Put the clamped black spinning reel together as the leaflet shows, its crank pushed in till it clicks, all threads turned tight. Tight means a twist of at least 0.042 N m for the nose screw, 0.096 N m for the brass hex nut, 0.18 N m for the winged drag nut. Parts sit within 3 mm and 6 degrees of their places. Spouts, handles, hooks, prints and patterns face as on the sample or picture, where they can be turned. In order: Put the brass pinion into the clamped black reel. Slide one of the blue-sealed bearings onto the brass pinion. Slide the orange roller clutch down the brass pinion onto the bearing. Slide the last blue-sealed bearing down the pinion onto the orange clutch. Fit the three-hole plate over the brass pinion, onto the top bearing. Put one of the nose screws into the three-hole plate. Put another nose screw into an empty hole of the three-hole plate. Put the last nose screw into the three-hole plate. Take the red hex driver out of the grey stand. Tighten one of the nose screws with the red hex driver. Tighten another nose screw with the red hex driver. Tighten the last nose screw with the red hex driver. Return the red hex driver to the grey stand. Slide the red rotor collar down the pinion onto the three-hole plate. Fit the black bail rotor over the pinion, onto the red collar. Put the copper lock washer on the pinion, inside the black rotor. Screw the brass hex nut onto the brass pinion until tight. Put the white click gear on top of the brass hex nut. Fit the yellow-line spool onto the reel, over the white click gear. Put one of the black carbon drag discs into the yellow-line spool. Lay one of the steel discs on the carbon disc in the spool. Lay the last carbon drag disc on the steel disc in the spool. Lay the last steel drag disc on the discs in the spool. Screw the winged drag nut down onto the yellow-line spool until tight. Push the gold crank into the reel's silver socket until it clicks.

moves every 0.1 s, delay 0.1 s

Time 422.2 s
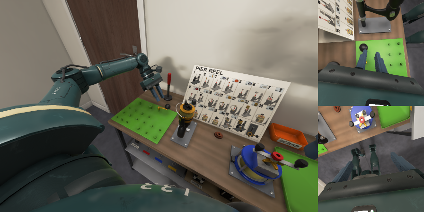C540 R576546263500600500579500439110e617504202 L504594373547581465431510429023e425547338 E537540

L488529524488484495500
L496524514493490497500
L502516505497495499500
L502506501
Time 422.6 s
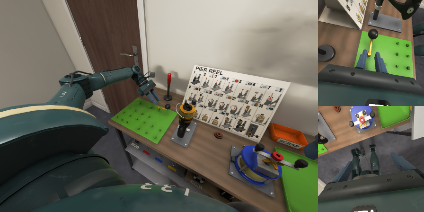C540 R576546263500600500579500439110e617504202 L500606382559573464447502415023e427553339 E537540

hold
hold
hold
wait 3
L506507497498500500500
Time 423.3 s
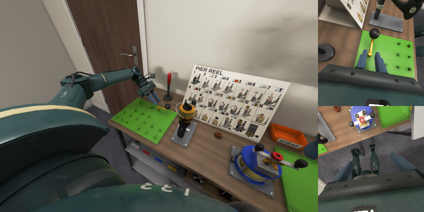C540 R576546263500600500579500439110e617504202 L500606382559573465448501415023e428553339 E537540

L512514494497501499500
L513516492
L511514493
L509510494
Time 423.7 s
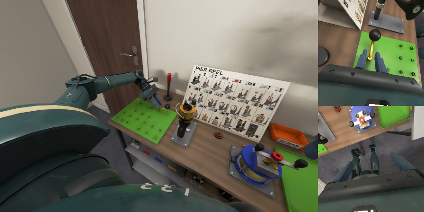C540 R576546263500600500579500439110e617504202 L505612379560571462447500415023e430556339 E537540

L506507496
L503503499
hold
hold
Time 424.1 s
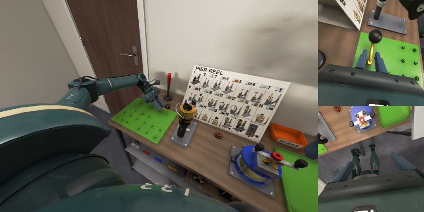C540 R576546263500600500579500439110e617504202 L507614378560571463447500415023e431557339 E537540

hold
L500500500500500500477
hold
hold
hold
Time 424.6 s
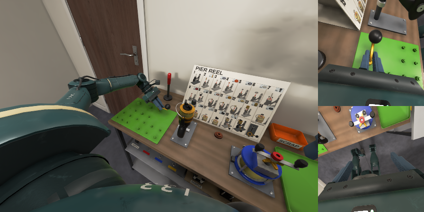C540 R576546263500600500579500439110e617504202 L507614378560571463447500415009e431557339 E537540

hold
hold
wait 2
R509500492 L500486499
R518500483 L500473495501500501500
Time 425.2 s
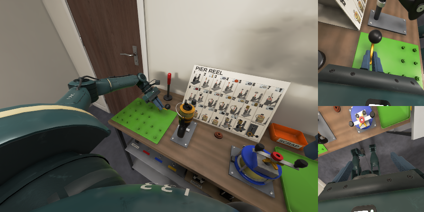C540 R576546263500600500579500439110e617504202 L507614378559571462447499415008e431557339 E537540

R524500477 L497473478504500506500e477482493
R527500476 L493483461506500511500e469480488
R528500475 L490490453507500513500e467482484
R527500475 L490493450508500514500e473486485
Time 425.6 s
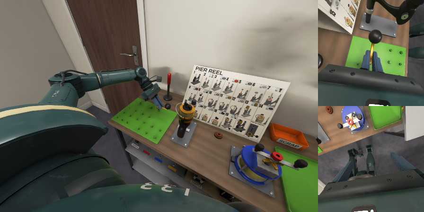C540 R587546253500600500579500439110e620510191 L505604366551580468447500415008e422551336 E537540

R527500475 L489493448509501515500e479489487
R526500476 L489493449508501515500e486490491
R523499479 L489493449508500515500e493494494
R517499484 L490493450508500515500e498497499
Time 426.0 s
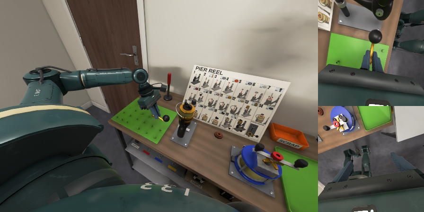C540 R598546242500600500579500439110e620519177 L500601344532593480447500415008e412545331 E537540

R509500492 L492494449508501516500e508497507
R503500498 L496495449508501516500
L508497453509500516500
L521499457508500515500
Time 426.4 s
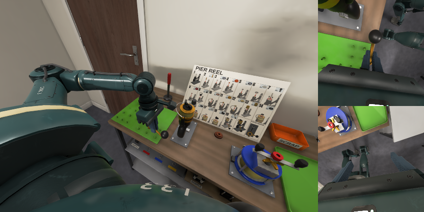C540 R602546238500600500579500439110e620522173 L497598322509599494447500415008e416544333 E537540

L531501461508500516500
L535503466509500516500
L537503467509500515500e604491506
L539503470508500515500e599475491
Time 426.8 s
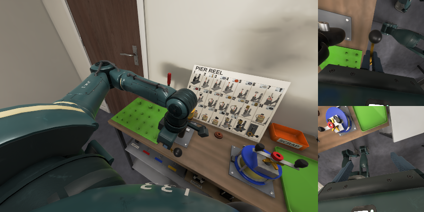C540 R602546238500600500579500439110e620522173 L511599305485598508447499415008e453545346 E537540

L541505486509500515500e584469481
L543508505509500515500e569474474
L540510522509501514500e552479474
L536510533509501514500e544485473
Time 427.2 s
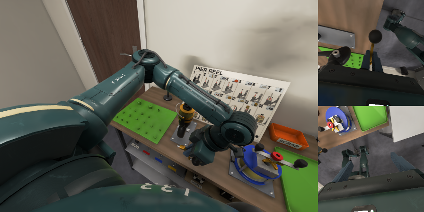C540 R602546238500600500579500439110e620522173 L529602302462590522447498415008e491534338 E537540

L535510537509500514500e541494472
L531509534508501513500e536508474
L519506526505501509500e521510484
L506504517503501504500
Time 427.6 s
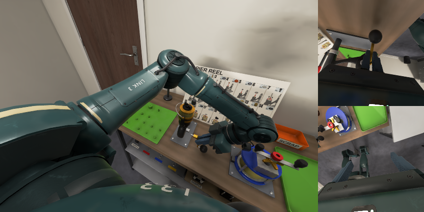C540 R602546238500600500579500439110e620522173 L543606317444576533448498415008e509531326 E537540

L500502509
hold
hold
L500500500500500501500
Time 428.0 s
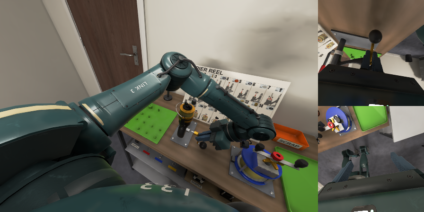C540 R602546238500600500579500439110e620522173 L544606321443575535447499415008e511533325 E537540

hold
hold
hold
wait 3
L499500500501501499500
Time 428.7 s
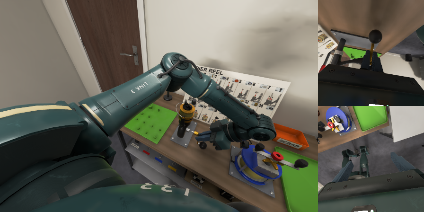C540 R602546238500600500579500439110e620522173 L544606321442574535447499415008e511533325 E537540

L498500501501502499500
L497500502
L496500503
L496500503
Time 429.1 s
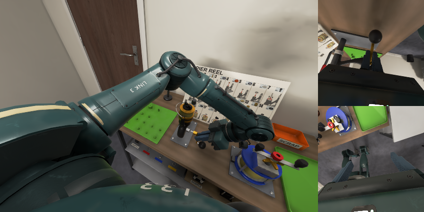C540 R602546238500600500579500439110e620522173 L543606321444574536445500416008e511532325 E537540

L496500502
L495500503
L495500503
L496500502
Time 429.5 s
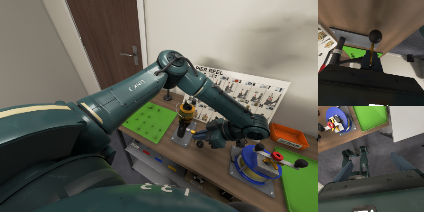C540 R602546238500600500579500439110e620522173 L540606322444574536446500416008e509532327 E537540

L497500502
hold
hold
hold
L496500502
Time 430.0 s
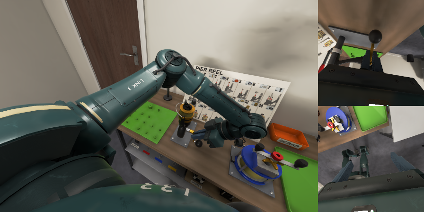C540 R602546238500600500579500439110e620522173 L540606323444574536446500416008e508532328 E537540

L493501504
L491501506
L489501507
L486501509
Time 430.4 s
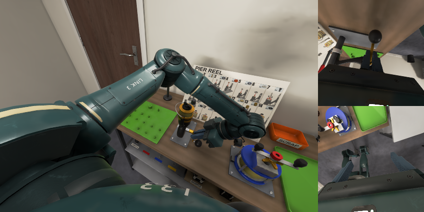C540 R602546239500600500579500439110e619522173 L539606323445575536445500416008e506531329 E537540

L484501510
L483501511
L482501511
hold
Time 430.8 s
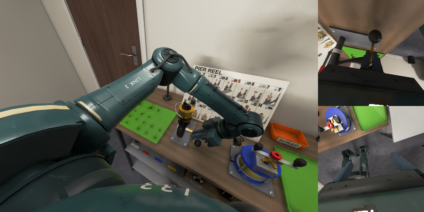C540 R602546239500600500579500439110e619522173 L538606324446576536445500417008e505531330 E537540

L483501511
L486501509
L491501506
L495500503
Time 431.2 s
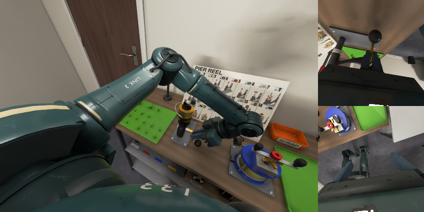C540 R602546239500600500579500439110e619522173 L538606324447577536444500417008e505531330 E537540

L499500500e506499495
L500500500
L500500500
hold
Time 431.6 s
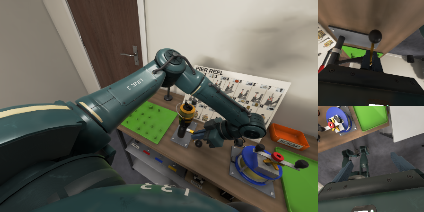C540 R602546238500600500579500439110e620522173 L540607323444575536445500416008e508531328 E537540

hold
L501500499
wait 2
L501500500500500500516
L500500500
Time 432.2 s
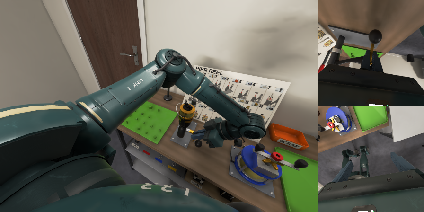C540 R602546238500600500579500439110e620522173 L539607323444575536446500416008e508531328 E537540

hold
L500499500
L506493496499500499500
L511486492498500497500
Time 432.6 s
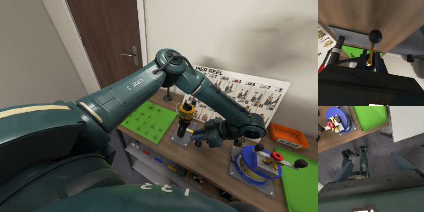C540 R602546238500600500579500439110e620522173 L540606323444575536446500416024e508531328 E537540

L513482490498500496500e502483494
L511480487498500495500e503478492
L503477479497499495500e496476496
L493475472496499494500
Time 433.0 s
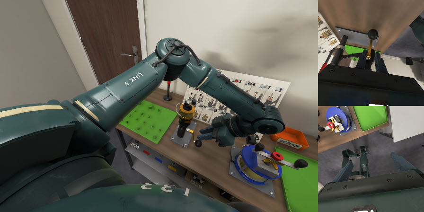C540 R602546238500600500579500439110e620522173 L544598317449579533446501416024e509525325 E537540

L487473469496499493500
L485472467496499493500
L485472466495499493500
L486474468495499493500e485480501
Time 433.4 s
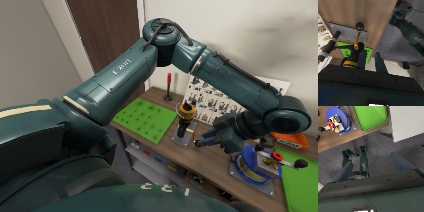C540 R602546238500600500579500439110e620522173 L539586304458586528447501415024e503515327 E537540

L488479475496499494500
L492486483
L496494492499500499500
L499498497
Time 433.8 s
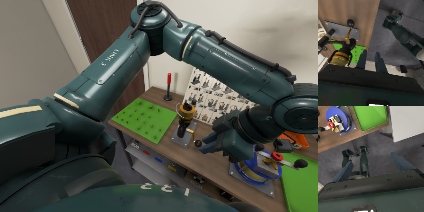C540 R602546238500600500579500439110e620522173 L534578294464590524447501415024e498509327 E537540

hold
hold
hold
hold
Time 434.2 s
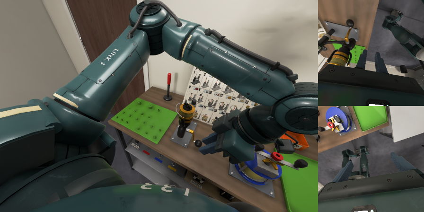C540 R602546238500600500579500439110e620522173 L534578294464590523447501415024e497508327 E537540

hold
hold
hold
hold
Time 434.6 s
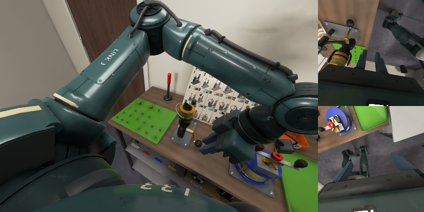C540 R602546238500600500579500439110e620522173 L534578294464590523447501415024e497508327 E537540

done
